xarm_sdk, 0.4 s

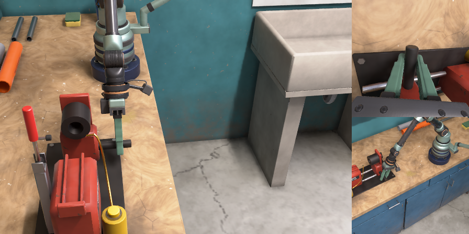R 501 -11 910, 38 -1 -93, 93 0 38, 21. Camera 1353 -18 1611, -80 15 -58, 16 99 2
arm.set_servo_cartesian([500.9, -11.1, 909.7, 157.8, 0.5, 90.0])
arm.set_gripper_position(228)

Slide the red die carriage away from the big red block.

arm.set_servo_cartesian([482.3, -9.6, 909.8, 158.5, 0.5, 90.2])
arm.set_gripper_position(3)
